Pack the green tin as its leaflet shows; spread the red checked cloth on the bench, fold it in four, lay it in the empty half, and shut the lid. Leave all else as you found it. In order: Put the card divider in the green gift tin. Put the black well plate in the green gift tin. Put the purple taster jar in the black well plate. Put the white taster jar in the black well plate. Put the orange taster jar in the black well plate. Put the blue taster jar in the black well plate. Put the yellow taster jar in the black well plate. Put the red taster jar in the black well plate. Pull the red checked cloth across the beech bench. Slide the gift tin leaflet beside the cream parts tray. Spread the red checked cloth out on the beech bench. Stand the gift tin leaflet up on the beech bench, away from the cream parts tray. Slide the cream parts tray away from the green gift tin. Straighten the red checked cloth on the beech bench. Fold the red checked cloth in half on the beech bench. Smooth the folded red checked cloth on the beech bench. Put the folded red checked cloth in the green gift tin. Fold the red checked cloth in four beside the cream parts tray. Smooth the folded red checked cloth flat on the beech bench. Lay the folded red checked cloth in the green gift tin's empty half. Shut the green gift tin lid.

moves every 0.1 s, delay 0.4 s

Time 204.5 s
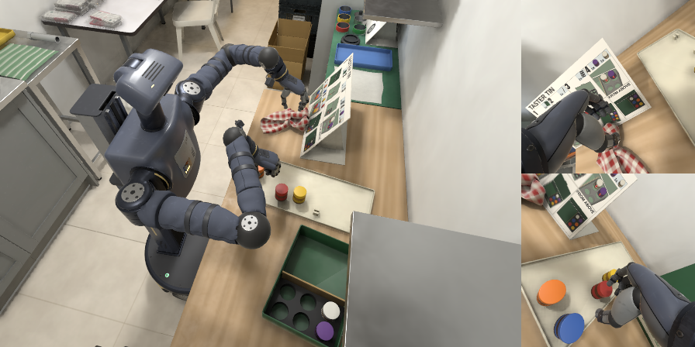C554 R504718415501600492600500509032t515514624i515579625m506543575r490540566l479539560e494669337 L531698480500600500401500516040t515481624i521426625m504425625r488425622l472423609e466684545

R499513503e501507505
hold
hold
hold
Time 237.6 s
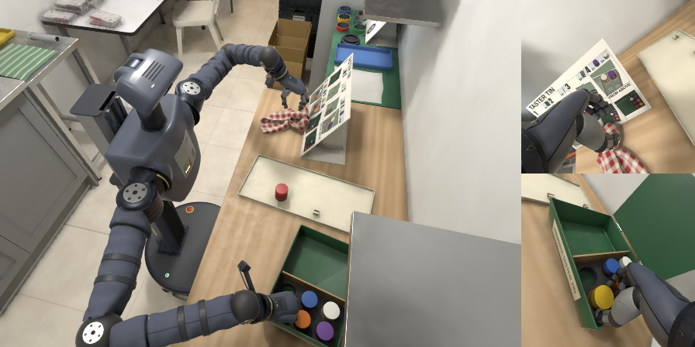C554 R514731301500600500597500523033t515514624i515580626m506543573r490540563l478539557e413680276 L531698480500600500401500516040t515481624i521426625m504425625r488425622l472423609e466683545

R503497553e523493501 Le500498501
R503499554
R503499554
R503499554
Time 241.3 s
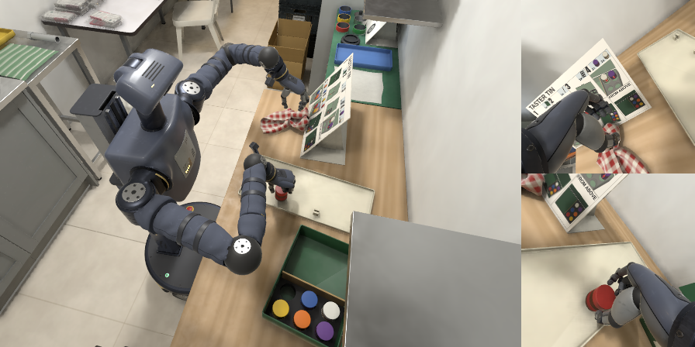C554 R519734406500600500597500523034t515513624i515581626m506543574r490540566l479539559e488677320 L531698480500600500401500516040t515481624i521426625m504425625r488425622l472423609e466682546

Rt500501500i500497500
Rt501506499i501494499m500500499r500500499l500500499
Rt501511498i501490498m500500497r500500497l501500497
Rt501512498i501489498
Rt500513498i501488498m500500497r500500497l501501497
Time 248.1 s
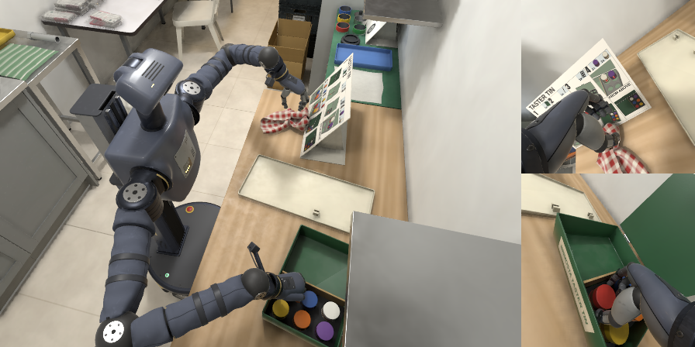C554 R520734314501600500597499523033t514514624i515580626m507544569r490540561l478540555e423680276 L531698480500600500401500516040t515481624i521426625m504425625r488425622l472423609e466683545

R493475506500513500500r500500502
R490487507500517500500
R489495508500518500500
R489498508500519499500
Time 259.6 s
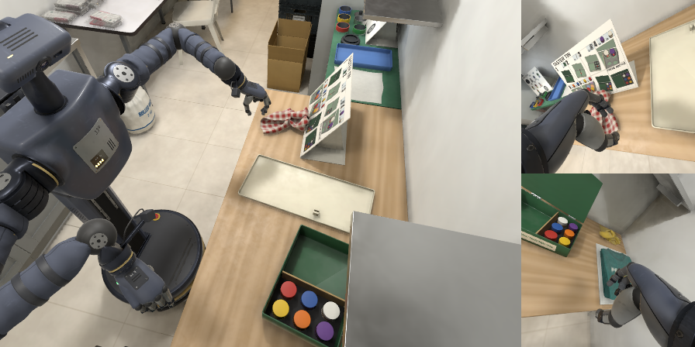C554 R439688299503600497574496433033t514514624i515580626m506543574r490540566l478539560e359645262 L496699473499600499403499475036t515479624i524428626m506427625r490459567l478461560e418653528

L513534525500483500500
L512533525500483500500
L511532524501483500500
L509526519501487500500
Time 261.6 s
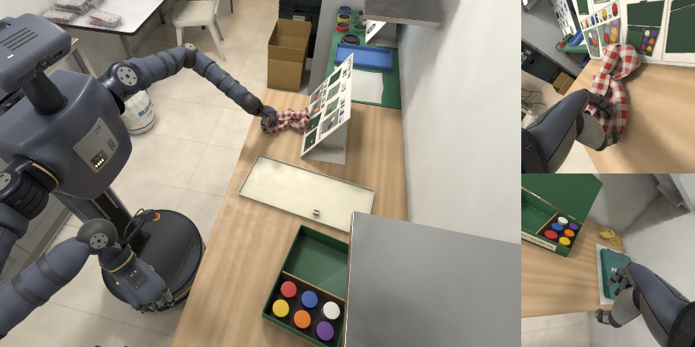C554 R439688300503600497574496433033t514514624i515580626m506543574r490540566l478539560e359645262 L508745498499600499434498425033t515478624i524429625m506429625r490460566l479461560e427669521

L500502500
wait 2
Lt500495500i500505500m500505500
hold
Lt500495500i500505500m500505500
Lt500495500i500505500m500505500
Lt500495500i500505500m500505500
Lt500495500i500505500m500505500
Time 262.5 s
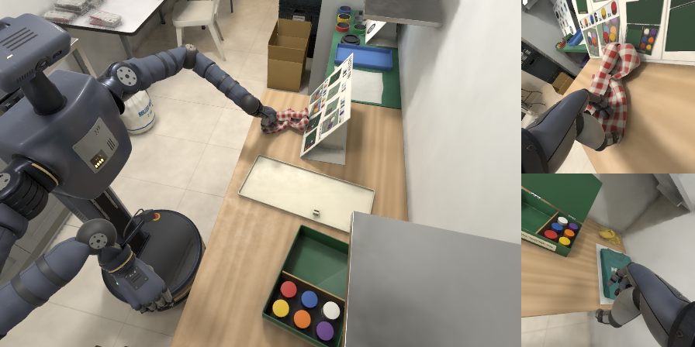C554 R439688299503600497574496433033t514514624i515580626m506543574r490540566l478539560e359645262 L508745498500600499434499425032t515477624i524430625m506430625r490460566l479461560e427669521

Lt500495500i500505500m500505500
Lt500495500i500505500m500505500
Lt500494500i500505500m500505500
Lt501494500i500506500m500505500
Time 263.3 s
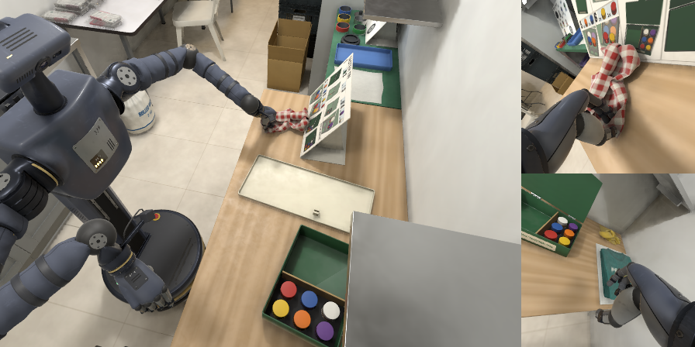C554 R439688299503600497574496433033t514514624i515580626m506543574r490540566l478539560e359645262 L508745498499600498434498425009t514467625i524443626m506443625r490460566l479461560e427669521

Lt501490497i498505498m500504498r500500499
Lt502478492i496510496m499509494r500500497l500499498
Lt503468486i495515493m498514491l501500497
Lt504467485i495516493m498516491r500500497l501500497
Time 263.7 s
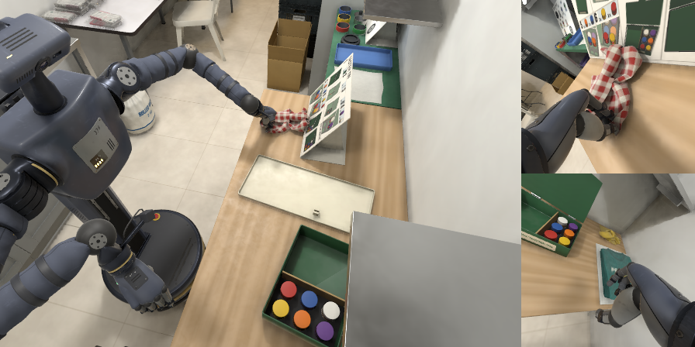C554 R439688299503600497574496433033t514514624i515580626m506543574r490540566l478539560e359645262 L508745498499600498434498425000t515463626i525449626m506448626r490460566l479461560e427669521

Lr500500497l501499498
Lr500500497l501500498
Lr500500497l500500498
Lr500500497l500500498
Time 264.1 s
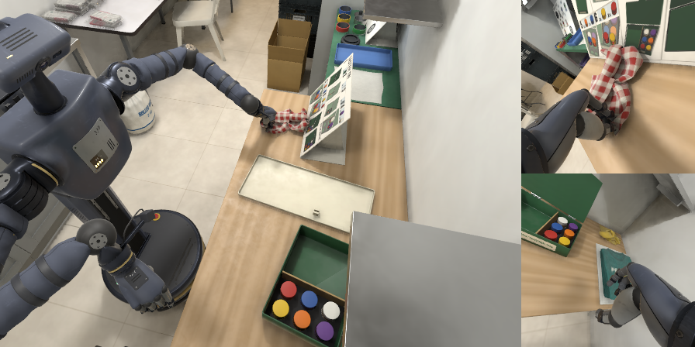C554 R439688299503600497574496433033t514514624i515580626m506543574r490540566l478539560e359645262 L508745498499600499434499425000t515462625i526450625m508448626r490460564l479461557e427669521

Rt500496501i502505501m499500507 Li497517493l500500498
Rt500488501i504512501m498506526 Lr500499497l500499498
Rt501480500i507521500m499531545 Ll500499498
Rt501479498i506520498m498555541 Li493514494
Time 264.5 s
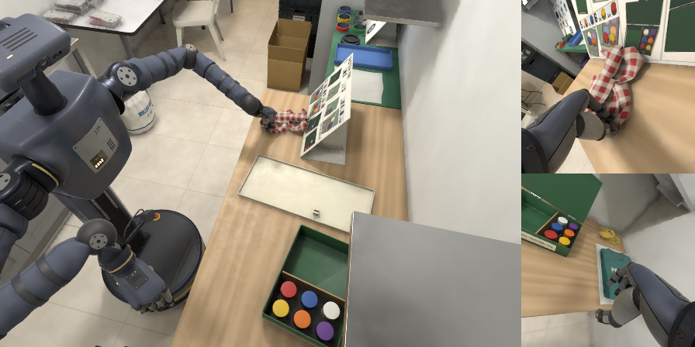C554 R439688299503600497574496433033t514514624i515580626m506543574r490540566l478539560e359645262 L508745498500600499434499425000t514462625i522449626m507449626r490460560l479460555e427669521

Ri505512497m500548523 Lt503466485r500499499l500499499
Rm503533505
Rm502515499 Lr499499499
Rm502508499 Lr499499499
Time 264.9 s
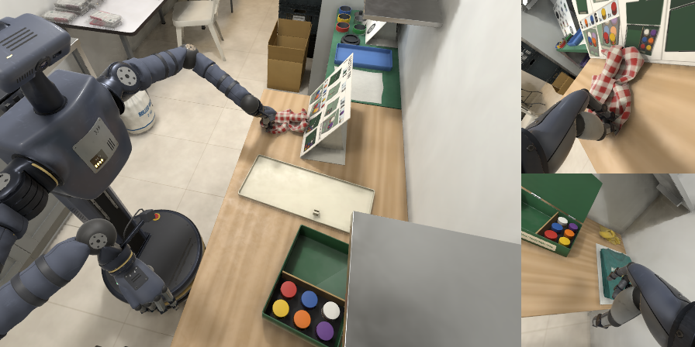C554 R439688299503600497574496433067t515497625i520598626m502560613r490540566l478539560e359645262 L508745498500600499434499425000t515462625i527452625m507448626r490459557l479459552e427669521

Rt500505501i500490501m501493499 L499500500
R502501501500498500500t500511501i500483501m500488500 L498490498
R503503501500495500500t500515501i500485501m500487500 L498478497r500499500
R503505500500492500500t500513500i500487500m500487500 L498468495
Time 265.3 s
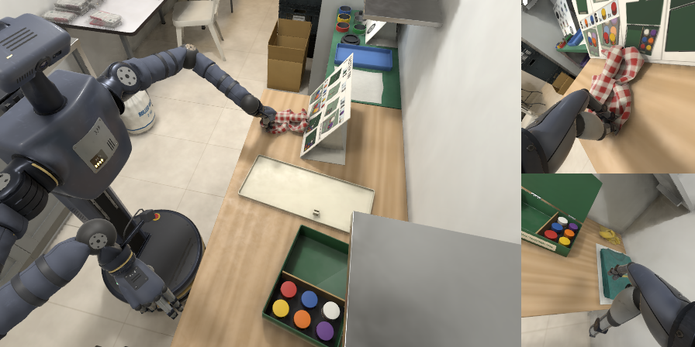C554 R439688299503600497574496433096t515488623i524605624m506605625r490540566l478539560e359645262 L508745498500600499434499425000t515462626i527452625m507448626r490458556l478459551e427669521

R503506500500490500500t500512500i500487500m500488500 L496463494
R505507501500489500500t500513500i500488500m500488500 L496460494500502500500
R506507502500488500500t500512500i500490500m500488500 L497458493500504500500
R506507502500487500500t500511500i500495500m500490500 L498454492500505500500
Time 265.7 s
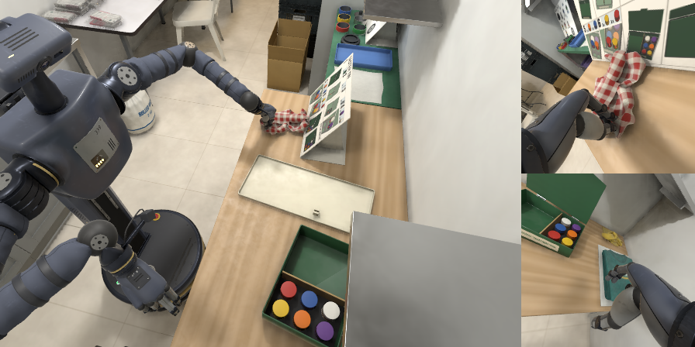C554 R440689300503600497578496437074t515501625i523589625m506593625r490540566l478539560e359645262 L507739498499600499434499425000t515462626i527452625m507448627r490457556l478458551e426668522

R506507501500487501500t500503500i500497500m500495500 L498451492500507500500
R506507501500487500500t500502500m500497500 L497448490501510500500
R506507501500488500500i500499500m500499500 L498446490501512500500
R506507501500488500500 L498446490500513500500
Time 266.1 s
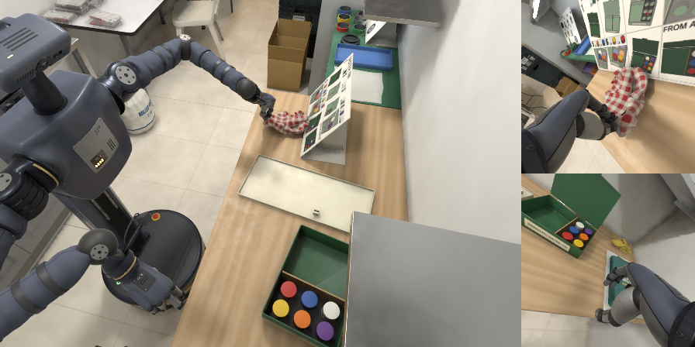C554 R442692300502600498587497451044t515516624i523574625m506577625r490540566l478539560e356647262 L506722495500600499431499428000t515462626i527452625m507448627r490457556l478458551e424662525

R506507502500487500500t500502500i500499500m500499500 L499446490500513499500
R506507502500487500500t500501500i501500500m500500501 L499446490500513499500
R506508501500488500500t500502500 L498445489500513500500
R505508501501488501500i500501500 L498446486500513500500
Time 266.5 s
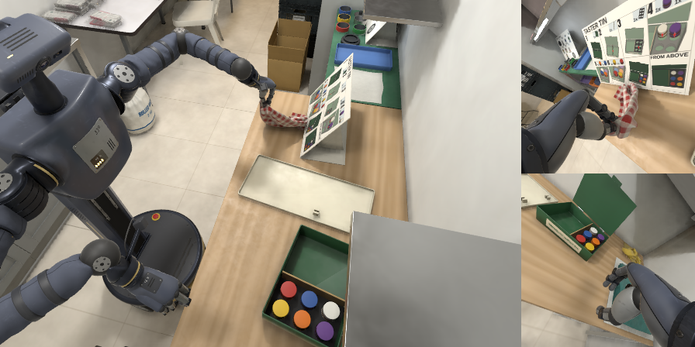C554 R445695301502600498595498468038t515519624i523572625m506573625r490540566l478539560e354648262 L505699491500600500421500439000t515462626i527452625m507447627r490457556l478458551e422656526

R505507501500488500500m500500499 L497447483500514499500e516495492
R506507501500487500500 L496448478500516499500
R506508501500487500500 L495450473500517499500
R506507501500488500500 L495457466500518500500
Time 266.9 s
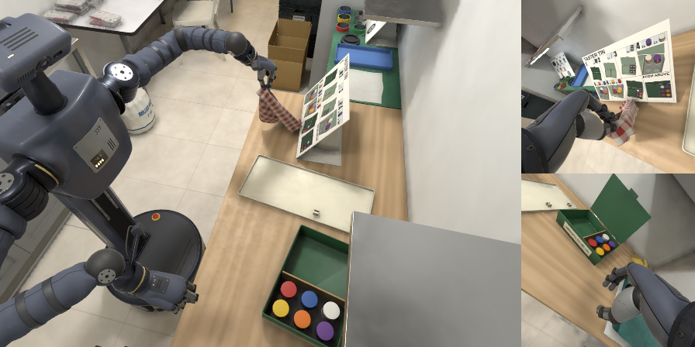C554 R448698302502600498599498487036t515521625i524572625m506573626r490540566l478539560e354649262 L504676486501600500411501455000t515462626i527452625m507448627r490457556l478458551e423653526

R506507501500488500500 L494463461500518500500
R506507501500488500500 L493470455500519499500e528492478
R506508502501487501500 L493476452500519499500
R505507502501487501500e508498500 L492483449500519500500e519484481
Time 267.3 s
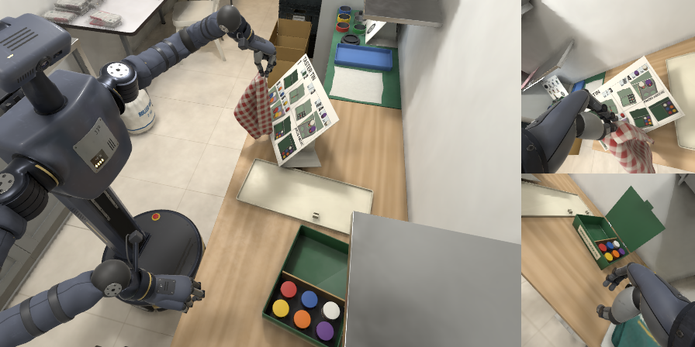C554 R450701302501600498600499506036t515521625i524573625m506572625r490540566l478539560e354649262 L503655476503600500403503478000t515462626i527452625m507448627r490457556l478458551e431652521

R506507501500488500500 L492489447500518500500e517482481
R506507501500488500500 L492493446499518500500e519488477
R505508502500487500500 L492496445499518500500
R506507501500487500500 L492496444499518500500
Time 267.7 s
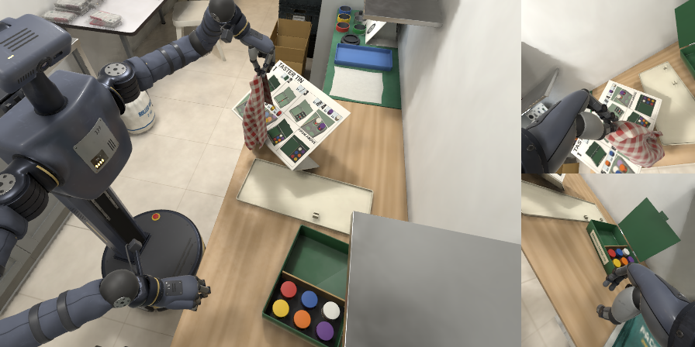C554 R453705303500600499597500524036t515521625i524573625m506572625r490540566l478539560e357650262 L500643456504600500400504506000t515462626i527452625m507448627r490457556l478458551e444650512

R506507501500488500500 L492496445500518500500
R506507501500488500500 L491496445500518500500
R505507502500487501500 L491495445499517500500
R505508501500487501500e514501502 L491495445499517500500
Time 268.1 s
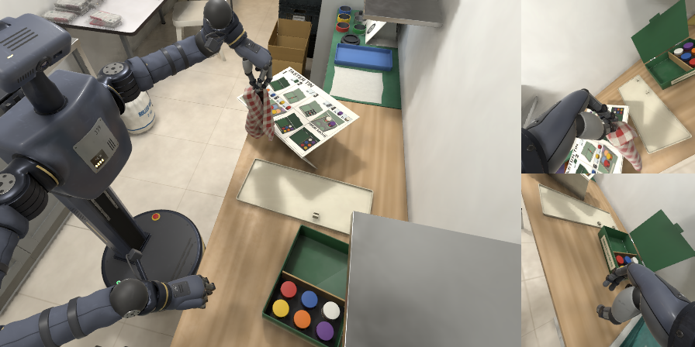C554 R455708304500600499591500542036t515521625i524573625m506572625r490540566l478539560e360651262 L497640433504600499405504532000t514462626i526452625m507448627r490457556l478458551e452644502

R506507501500488500500e513500502 L491496445499518500500
R506507501500488500500 L492496445500518500500
R506507502500488500500 L492496445500517500500
R505506501500489500500 L491495445499517500500
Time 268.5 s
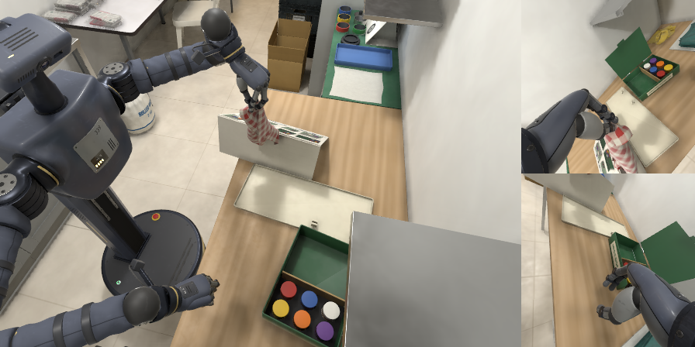C554 R458711304500600499581501558036t515521625i524573625m506572625r490540566l478539560e365652263 L493638410503600498417503555000t512461625i526453625m507448626r490457556l478458551e461643487

R504506501500490500500 L491496449499516500500
R503504501500493500500 L493496461499513500500
R502502501500495500500 L496497474499509500500e500494483
L498499489e500497492
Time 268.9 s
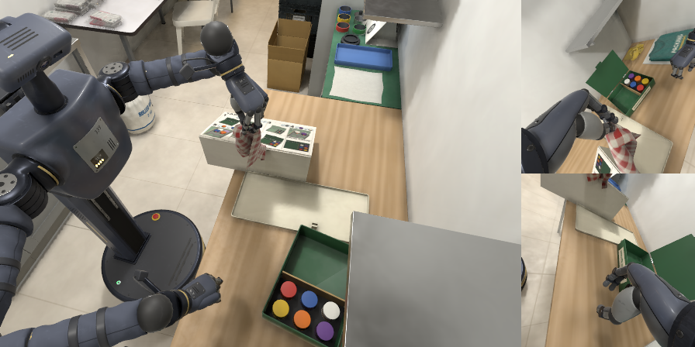C554 R461714305500600499570501572036t515521625i524573625m506572625r490540566l478539560e370653264 L490637386502600498434503575000t512461625i526454624m507448626r490457556l478458551e466640469

R500500501 Le500499499
L500500501
hold
hold
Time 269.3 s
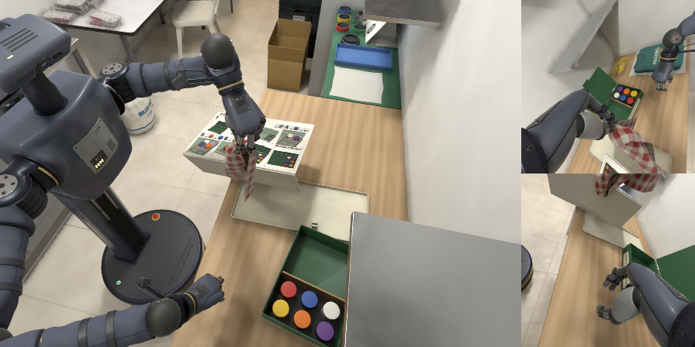C554 R462716305500600499562501578036t515521625i524573625m506572625r490540566l478539560e374655265 L488636371501600497448503585000t512461625i526454624m507448626r490457556l478458551e468638456

hold
hold
hold
hold
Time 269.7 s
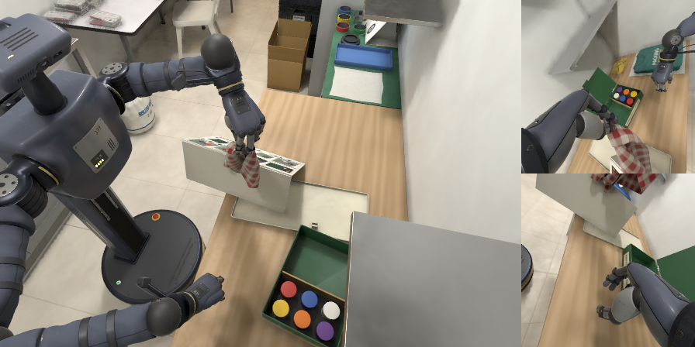C554 R462716305500600499562501578036t515521625i524573625m506572625r490540566l478539560e374655265 L488636371501600497448503585000t512461625i526454624m507448626r490457556l478458551e468638456

hold
hold
hold
hold
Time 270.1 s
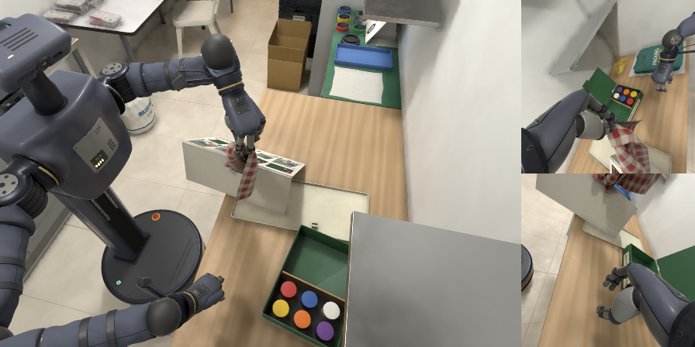C554 R462716305500600499562501578036t515521625i524573625m506572625r490540566l478539560e374655265 L488636371501600497448504585000t512461625i526454624m507448626r490457556l478458551e468638456

hold
hold
hold
hold
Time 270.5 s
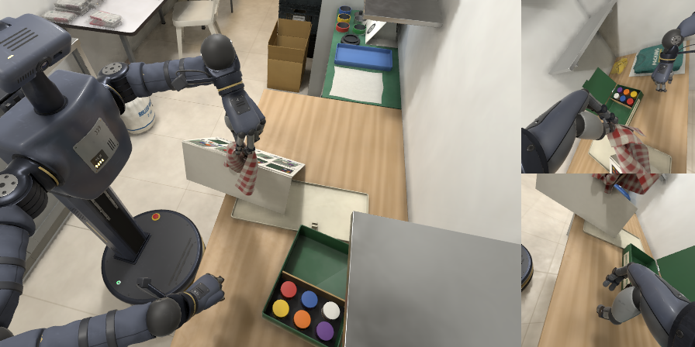C554 R462716305500600499562501578036t515521625i524573625m506572625r490540566l478539560e374655265 L488636371501600497448503585000t512461625i526454624m507448626r490457556l478458551e468638456

hold
hold
hold
hold
